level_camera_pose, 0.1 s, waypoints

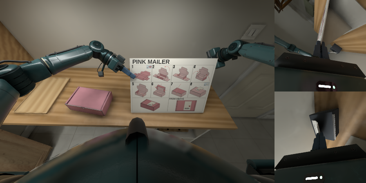R 426 394 560, -18 82 55, 24 58 -78, 0. L -21 339 388, 81 51 -29, 1 48 88, 3. Base. Head 0 50. Camera 531, 0 77 64, 100 0 0
R606598390482582555524558422000 L495585347581551471501548588003 B500500500 E500500

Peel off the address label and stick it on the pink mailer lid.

R605586397483582555524558422000 L495585347581551470502548588004 E501499
